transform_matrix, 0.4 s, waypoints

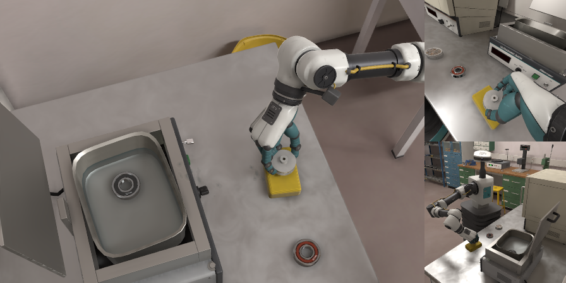R 421 -385 65, -24 32 -92, 82 57 -1, 29, tips 15 15 125, 15 74 126, 6 45 63, -10 43 55, -22 42 51. Camera 580 120 1184, -1 -45 -89, -100 5 -1
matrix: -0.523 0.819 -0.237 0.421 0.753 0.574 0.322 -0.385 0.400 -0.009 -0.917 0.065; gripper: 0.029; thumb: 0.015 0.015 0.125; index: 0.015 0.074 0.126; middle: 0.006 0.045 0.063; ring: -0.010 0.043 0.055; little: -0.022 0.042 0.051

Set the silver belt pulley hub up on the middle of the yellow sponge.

matrix: -0.523 0.819 -0.237 0.423 0.753 0.574 0.322 -0.386 0.400 -0.010 -0.917 0.057; gripper: 0.013; thumb: 0.017 0.037 0.121; index: 0.018 0.052 0.121; ring: -0.011 0.044 0.055
